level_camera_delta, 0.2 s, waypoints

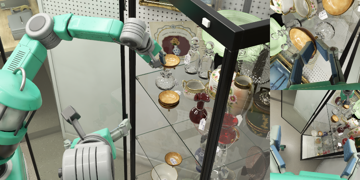R -82 535 522, -5 51 86, 94 -26 21, 116. L 96 685 1031, 47 79 39, -69 61 -40, 6. Base. Camera 1233, 0 62 79, 100 0 0

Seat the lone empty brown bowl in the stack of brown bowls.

R500500499 L500519459499500501494 B500500500
